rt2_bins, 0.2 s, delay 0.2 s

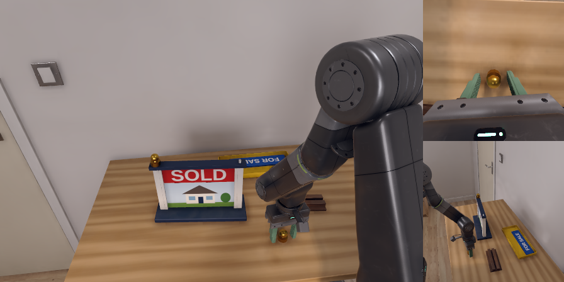R 451 83 15, 0 0 -100, -18 98 0, 55. Camera -43 293 682, 84 -1 -54, -3 -100 -3

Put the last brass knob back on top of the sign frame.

0 129 128 127 128 128 128 230
